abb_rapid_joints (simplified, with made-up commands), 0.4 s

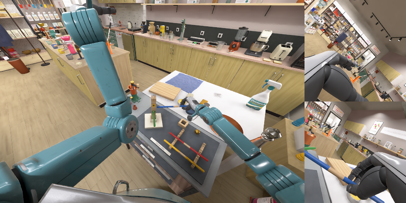R joints 33 28 -41 87 21 -31 35, 598 -135 176, 40 32 -86, 87 16 47, 6, tips 15 37 124, 24 58 125, 6 57 125. L joints 56 -20 5 116 -43 -71 86, 569 268 656, 99 -15 5, -15 -99 0, 96, tips 15 12 123, 21 -106 124, 4 -106 125. Torso joints 511. Base. Camera 102 11 672, 72 9 -69, 13 -99 0
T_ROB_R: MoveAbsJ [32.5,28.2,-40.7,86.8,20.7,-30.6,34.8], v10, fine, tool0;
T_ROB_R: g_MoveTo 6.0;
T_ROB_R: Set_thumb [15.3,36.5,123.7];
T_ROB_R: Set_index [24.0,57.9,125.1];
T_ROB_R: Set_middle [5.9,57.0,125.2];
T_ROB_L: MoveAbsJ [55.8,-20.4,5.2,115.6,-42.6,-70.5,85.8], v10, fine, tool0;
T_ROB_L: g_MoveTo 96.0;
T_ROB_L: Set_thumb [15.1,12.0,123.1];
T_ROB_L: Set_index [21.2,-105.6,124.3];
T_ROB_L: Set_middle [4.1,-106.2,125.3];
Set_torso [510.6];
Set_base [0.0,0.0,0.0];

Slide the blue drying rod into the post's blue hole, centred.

T_ROB_R: MoveAbsJ [32.0,26.2,-40.3,86.9,18.7,-31.5,35.3], v40, fine, tool0;
T_ROB_R: g_MoveTo 0.0;
T_ROB_R: Set_thumb [15.4,47.5,120.7];
T_ROB_R: Set_index [22.0,50.9,123.1];
T_ROB_R: Set_middle [5.9,51.0,122.2];
Set_base [-0.2,0.0,0.0];
